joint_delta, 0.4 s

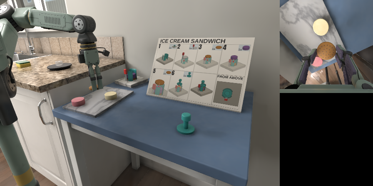R joints -31 123 75 129 53 78 -47, 458 -244 103, -5 -4 -100, -78 -62 7, 57. Torso joints 566. Base. Camera -221 -557 338, 92 16 -37, 15 -99 -5

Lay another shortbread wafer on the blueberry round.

R540458567321505542596499
